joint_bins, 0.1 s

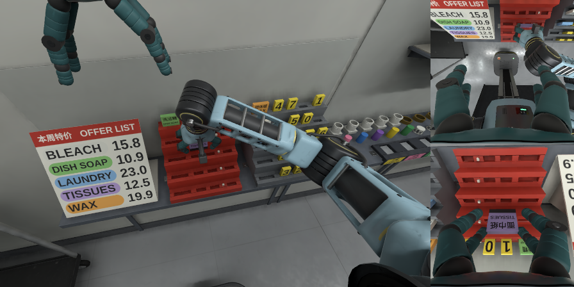R joints 60 19 -60 104 -137 106 155, 508 -42 1025, 38 -1 -92, 0 100 -1, 62, tips 19 -39 131, 19 39 131, -19 35 131, -19 -34 131. L joints 153 15 -123 77 -31 98 -41, 418 69 1319, 0 0 -100, 0 -100 0, 112, tips 19 66 131, 19 -66 131, -19 -66 131, -19 66 131. Torso joints 752. Base. Head -11 49. Camera 131 -16 1449, 65 -13 -75, -20 -98 0

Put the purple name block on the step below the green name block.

134 115 127 108 127 123 125 142 128 128 128 128 128 128 128 128 128 128 128 128 128 128 128 128 128 128 128 255 128 128 128 128 128 128 128 128 128 128 128 128 128 128 128 128 128 128
